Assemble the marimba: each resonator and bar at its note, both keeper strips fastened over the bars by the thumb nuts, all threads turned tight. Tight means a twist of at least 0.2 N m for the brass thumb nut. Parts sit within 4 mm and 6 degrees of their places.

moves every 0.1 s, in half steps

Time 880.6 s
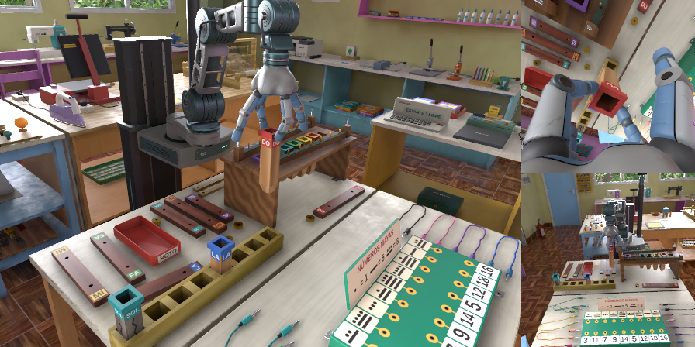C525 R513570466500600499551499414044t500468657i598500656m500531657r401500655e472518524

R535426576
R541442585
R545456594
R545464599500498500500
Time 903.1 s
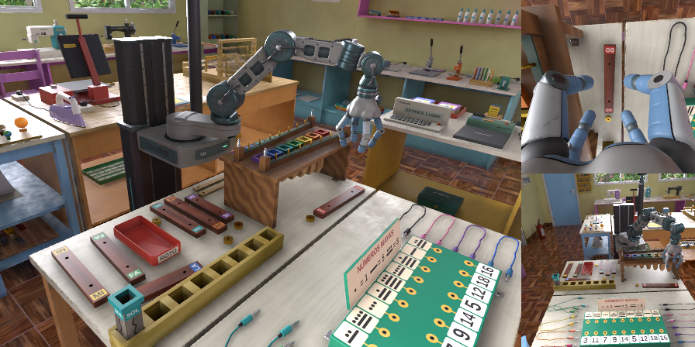C525 R590608540499600501503501400070t500457657i545500658m500545658r456500657e521533556

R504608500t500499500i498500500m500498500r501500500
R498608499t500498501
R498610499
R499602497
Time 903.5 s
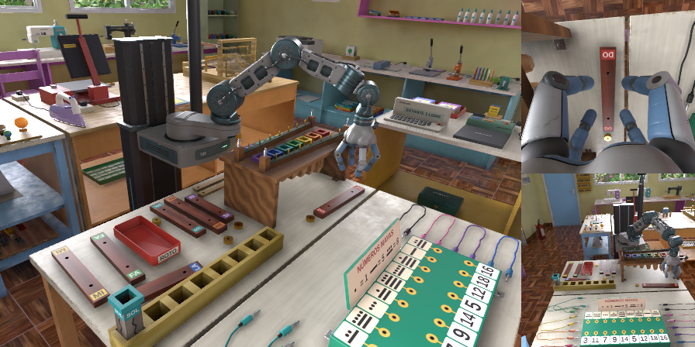C525 R591631540500600500502500400067t500457658i543500658m500543658r457500657e526538555

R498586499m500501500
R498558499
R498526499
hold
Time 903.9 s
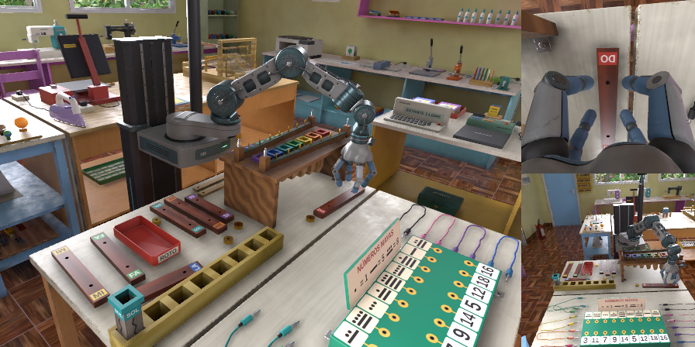C525 R591644540500600500502500400068t500456658i543500658m500544658r457500657e530544554

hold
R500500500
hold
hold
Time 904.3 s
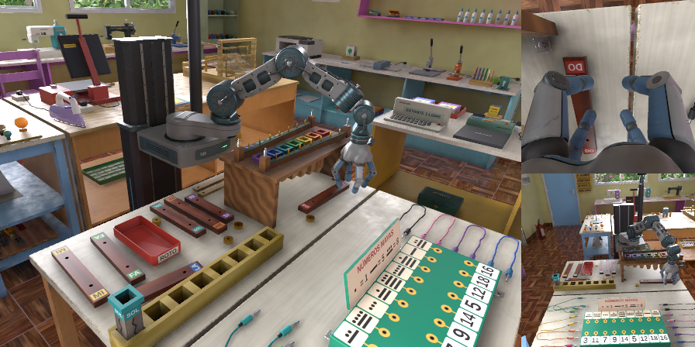C525 R591644540500600500502500400068t500456658i543500658m500544658r457500657e529543554

R497500498500498500500t500495500i506500500m500505500r494500500
R493502496500496500500t500483500i517500500m500517500r483500500
R491504492
R489506491
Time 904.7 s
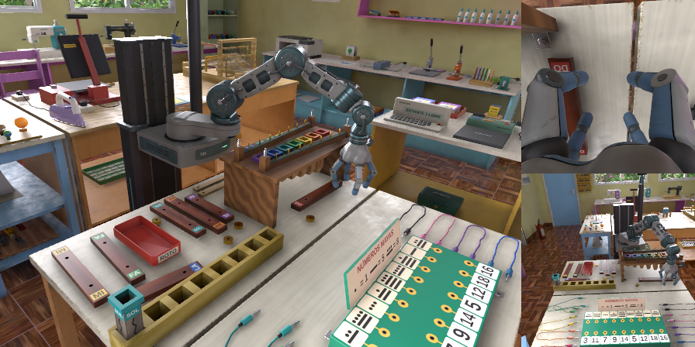C525 R590645539501600500504500400094t500443658i555500658m500556658r445500658e529543553

R491508492r495500500
R492510495i502500500
R492512495
R493512496
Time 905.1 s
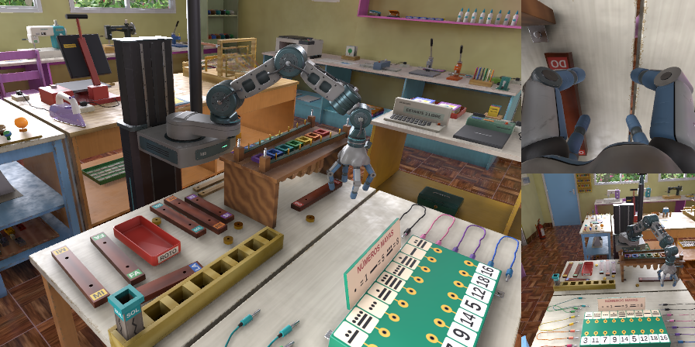C525 R588647537501600500504500400101t500440658i560500658m500560658r440500658e529543552

R495514497
R498514499
R500514500
R500514500
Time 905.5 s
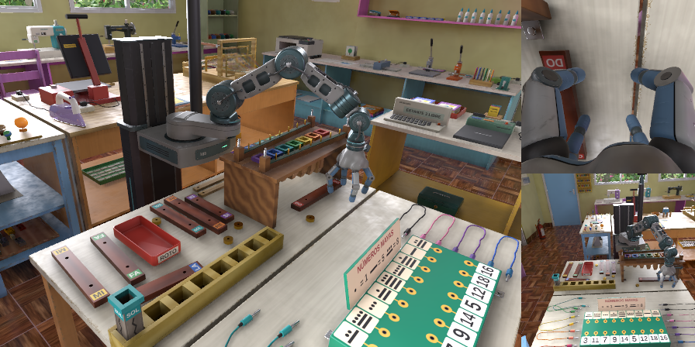C525 R587650537500600500504500400101t500440658i560500658m500560658r440500658e529544552

R500512500
R500510500
R504504498
R509502494
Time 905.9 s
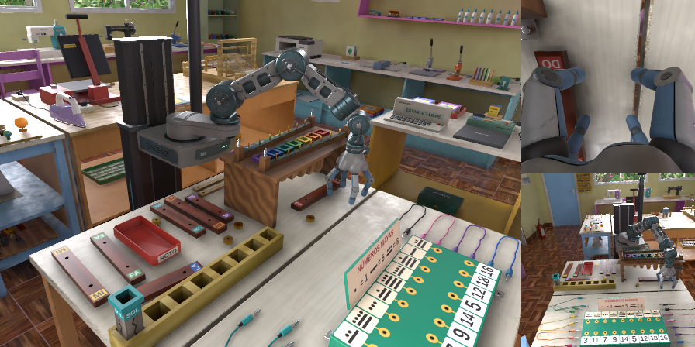C525 R588652537500600500504500400101t500440658i560500658m500560658r440500658e530545552

R516500489
R522500483
R527500479
R528500478
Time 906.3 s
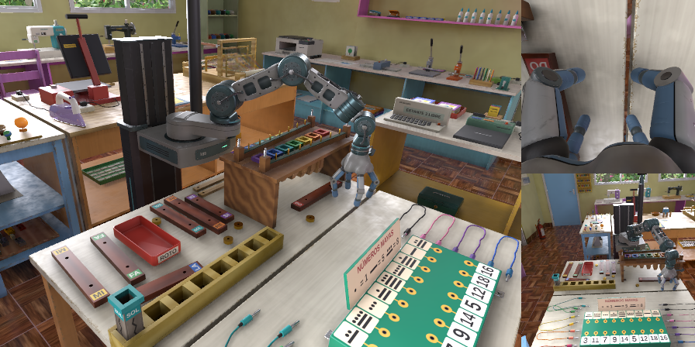C525 R592652534500600500504500400101t500440658i560500658m500560658r440500658e532550550

R530500479
R530500479500498500500
R529500480
R526500481
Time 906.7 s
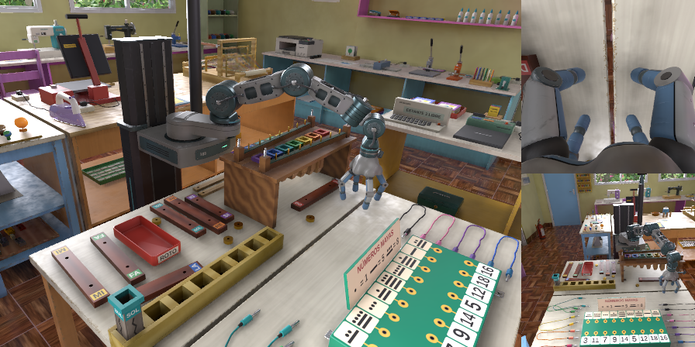C525 R598652529500600500505500400101t500440658i560500658m500560658r440500658e535558548

R521500485
R516498489
R510494495
R504486498
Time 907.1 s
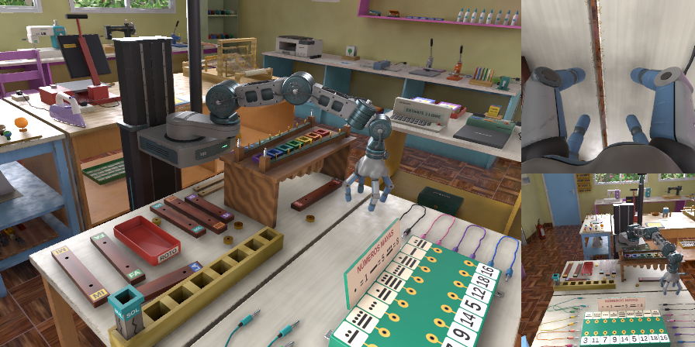C525 R602651527500600500505500400101t500440658i560500658m500560658r440500658e536563547

R500474500
R500466500
R500476500
R500490500
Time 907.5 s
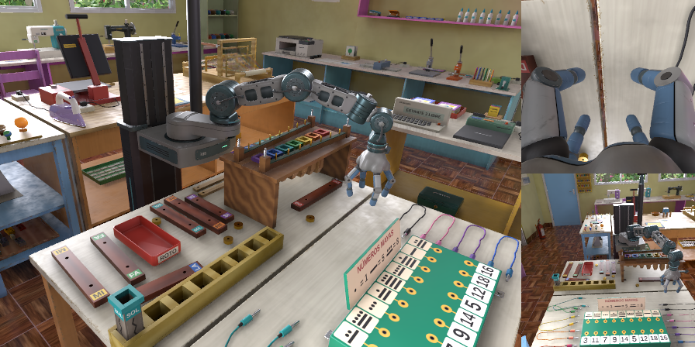C525 R602646527500600500505500400101t500440658i560500658m500560658r440500658e536560547

hold
hold
R491500499500516500500t500488500i512500500m500512500r488500500
R481500500500530500500t500483500i518500500m500517500r482500500
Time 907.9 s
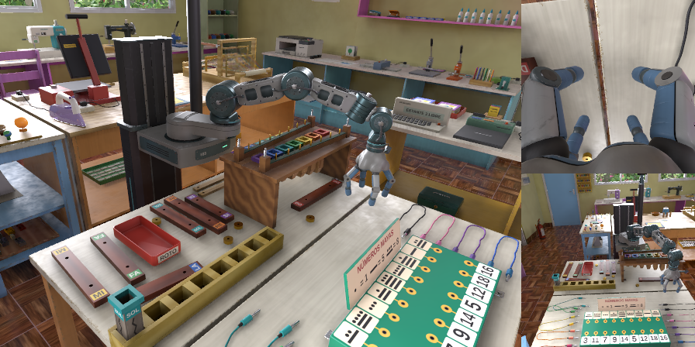C525 R601646527500600500497500400114t500433658i566500658m500566658r434500658e535559547

R469500500500534500500r485500500
R461500499500534500500
R456500499500536500500
R453498499500536500500
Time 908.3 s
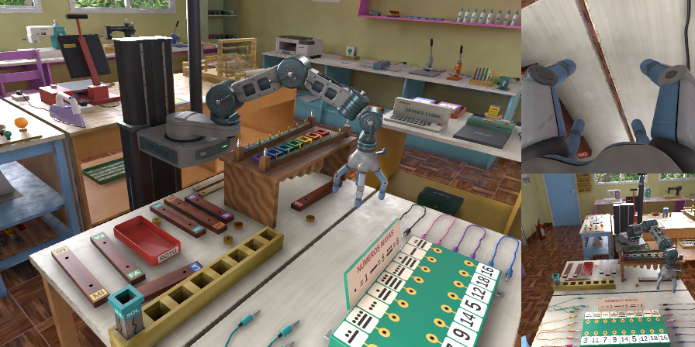C525 R593646527501600500472500404135t500423658i577500658m500577658r423500658e532550547

R453498499500534500500
R453500499501534503500
R455500500501536503500
R460500501500536500500
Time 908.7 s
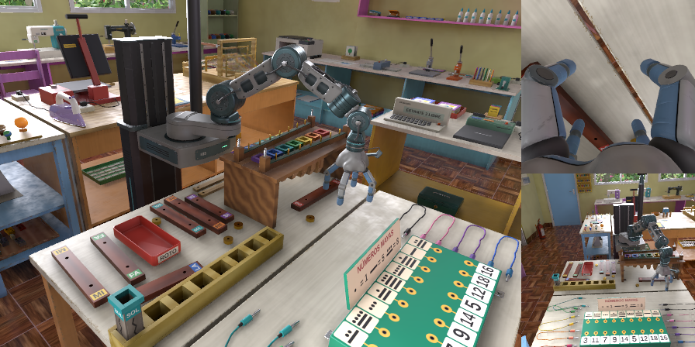C525 R583646527500600500448500415135t500423658i577500658m500577658r423500658e527542548

R469500500500534500500
R479500499500532500500
R491500499500520500500
hold
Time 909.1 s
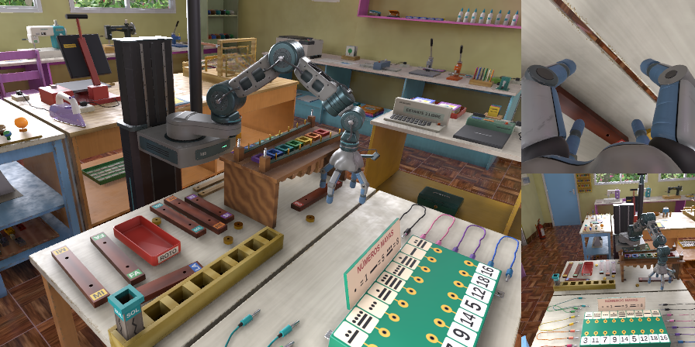C525 R579646527501600500433500426135t500423658i577500658m500577658r423500658e524539548

hold
hold
R496512495
R491522492
R493528493
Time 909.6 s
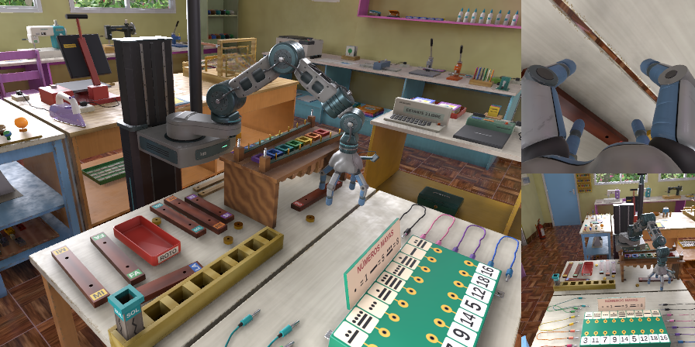C525 R579648526500600500433500425135t500423658i577500658m500577658r423500658e525540548

R497526498
R501516498
R505506496
R514506490500500500500
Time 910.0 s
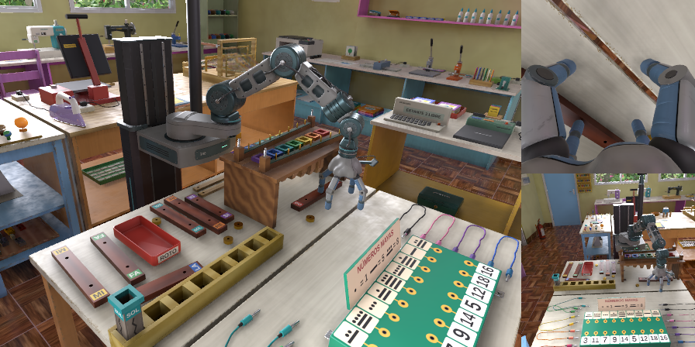C525 R579651525500600501433500425135t500423658i577500658m500577658r421500657e526542547

R524504484
R532502480r504500501
R533502478r505500501
R535502477r505500501
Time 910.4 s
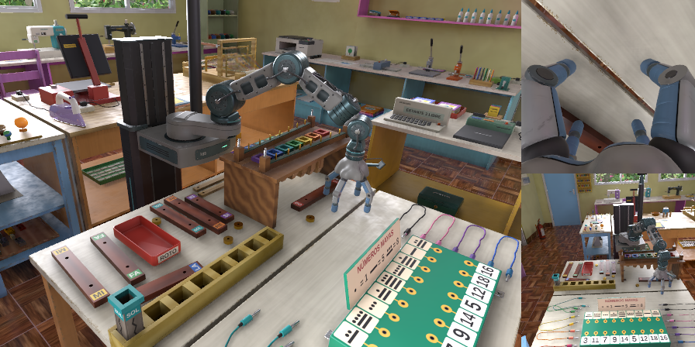C525 R584652521499600501433500425135t500423658i578500658m500577658r421500657e529547544

R535500477r502500500
R534500476
R534500476r499500500
R534500476
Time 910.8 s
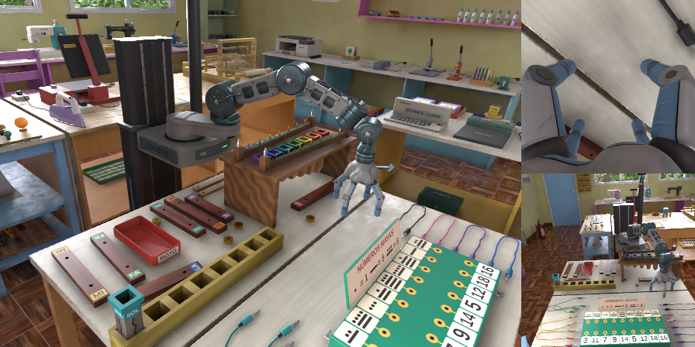C525 R592652517500600500433500425135t500423658i578500658m500577658r423500658e532555542

R534500479
R531500481
R524500484
R514496490
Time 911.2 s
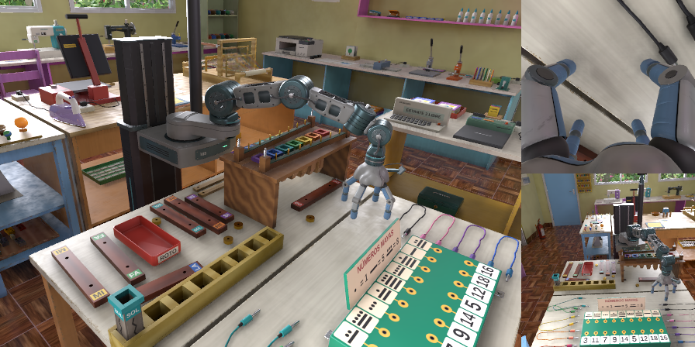C525 R598652513500600500433500425135t500423658i578500658m500577658r422500658e534566539

R505488496
R500474500
R500464500
R499474502
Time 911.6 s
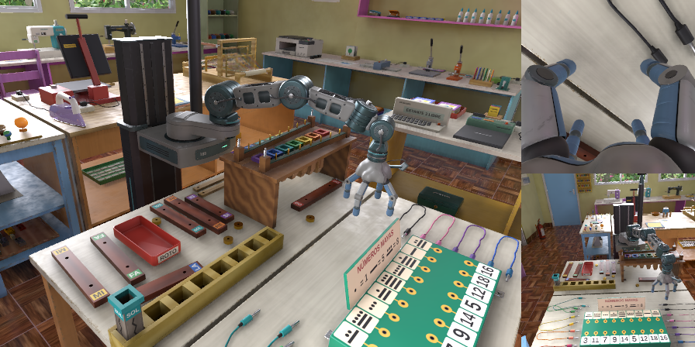C525 R598647512500600500433500425135t500423658i578500658m500577658r422500658e534564539

hold
R500500500
hold
hold
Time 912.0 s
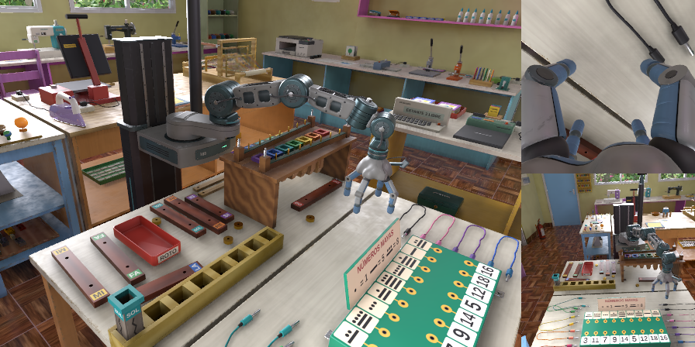C525 R598646512500600500433500425135t500423658i578500658m500577658r422500658e534564539

Rt500497499i503500499m500503499r498500499
Rt500485497i514500497m500515497r486500497
Rt500470491i530500491m500530491r470500491
Rt500466486i537500484m500538484r463500484
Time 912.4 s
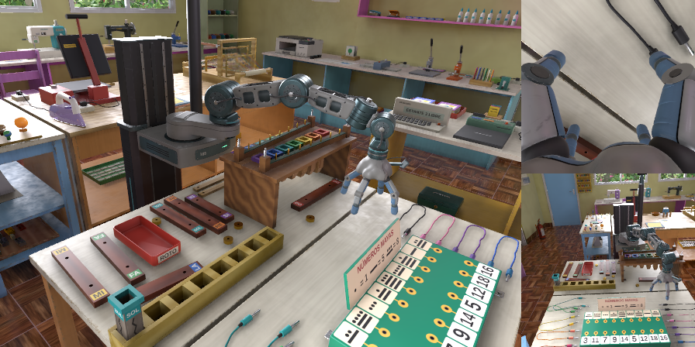C525 R598646512500600500433500425160t500400652i598500653m500597653r402500653e534564539

Rt500471485i531500484m500531484r469500484
Rt500484490r482500489
hold
hold
hold
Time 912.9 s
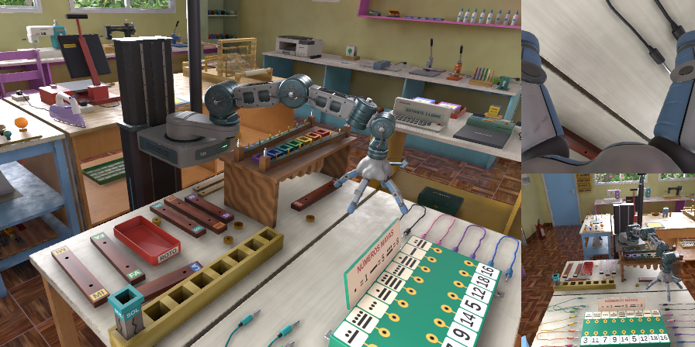C525 R598646512500600500433500425160t500378640i622500640m500621640r378500639e534564539

R489502507
R477508514
R466512524498500499500
R456516529
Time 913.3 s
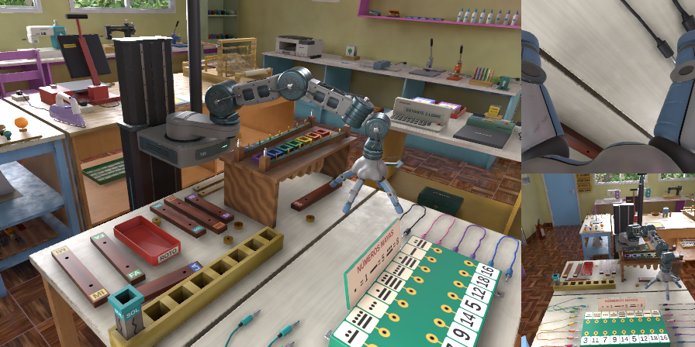C525 R594648515500600500433500425160t500378639i622500639m500622639r378500639e532557541

R447516533498500499500
R443514531498500499500
R447512528
R453512527
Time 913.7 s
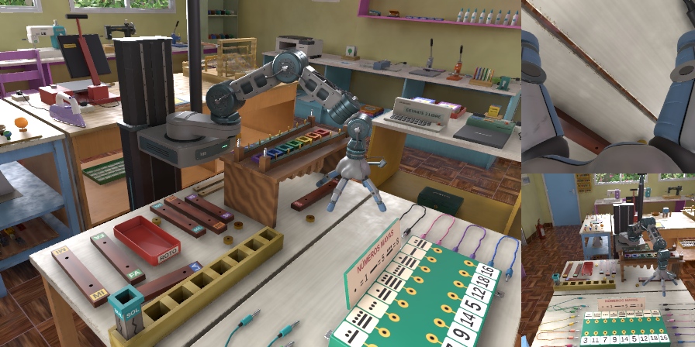C525 R583651521502600499433500425160t500378639i622500639m500622639r378500639e527545545

R463514522
R474516515
R487520509
R495524504
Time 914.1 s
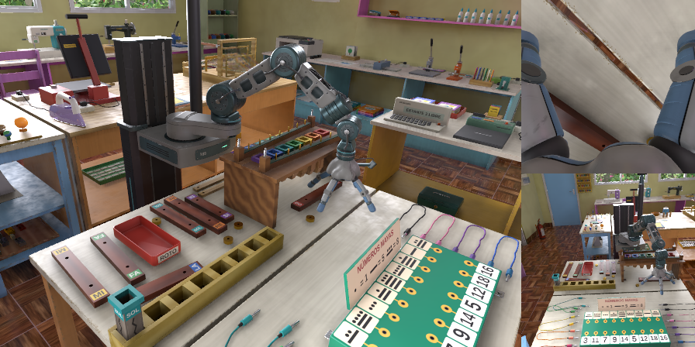C525 R578654525501600499433500425160t500378639i622500639m500622639r378500639e526542547

R500524500
R501520498
R500512500
hold
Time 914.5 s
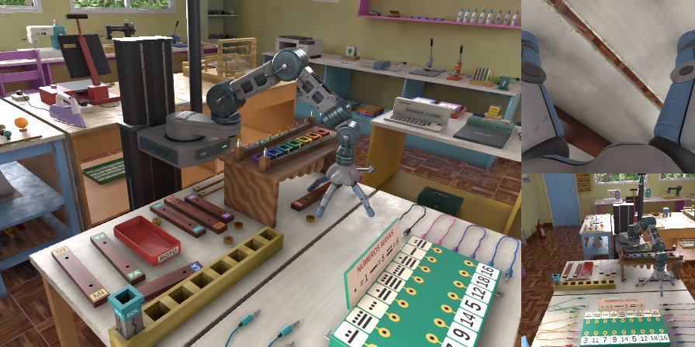C525 R578658525501600499433500425160t500378639i622500639m500622639r378500639e528545546

hold
hold
R503500495
R508498491
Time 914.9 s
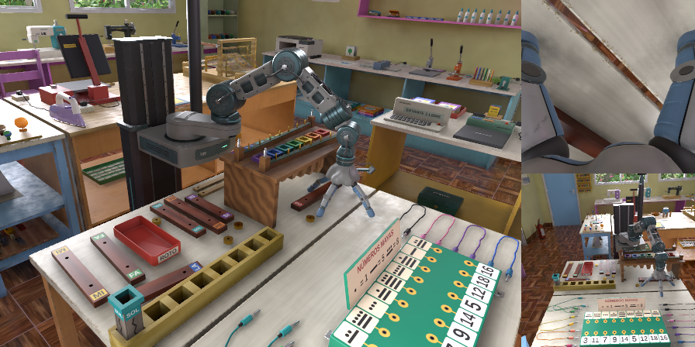C525 R578658524501600499433500425160t500378639i622500639m500622639r378500639e528545546

R517498485498500499500
R525496483498500496500
R531494481496500495500
R533494478496500495500
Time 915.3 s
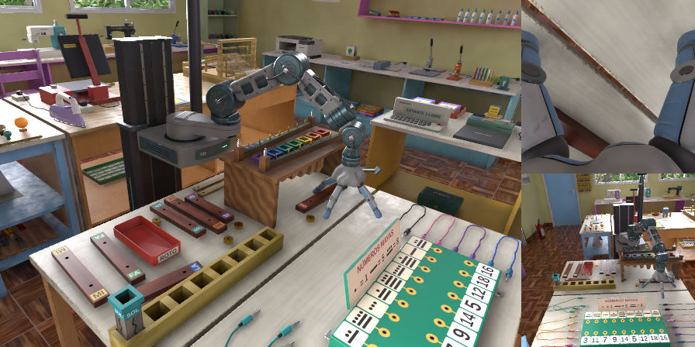C525 R583657521503600497433500425160t500378639i622500639m500622639r378500639e529547545

R536494476496500495500
R536494476496500495500
R536492476494500494500
R534492476494500494500
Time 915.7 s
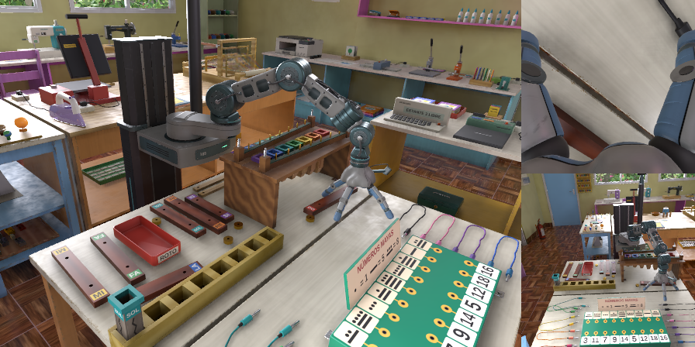C525 R591656515507600494433500425160t500378639i622500639m500622639r378500639e531552544

R534494476496500495500
R532496480498500496500
R528498482
R521496485498500499500
